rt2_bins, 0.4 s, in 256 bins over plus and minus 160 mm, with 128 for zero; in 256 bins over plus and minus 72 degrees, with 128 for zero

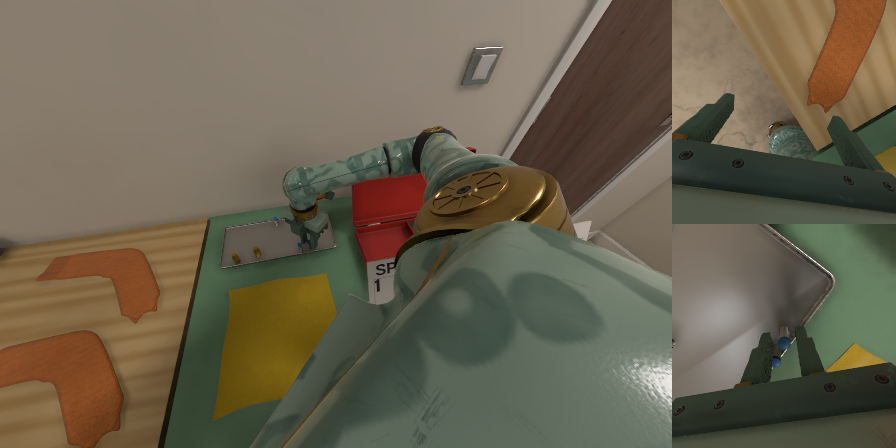R 399 -362 835, -1 1 -100, -100 -1 1, 27. L 455 260 949, 26 0 -97, 0 -100 0, 110. Base. Head -57 48. Camera 114 -66 1359, 36 -56 -74, -84 -54 0

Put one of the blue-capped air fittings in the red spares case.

0 128 128 127 128 128 128 255 128 128 128 128 128 128 0 128 128 128 128 128
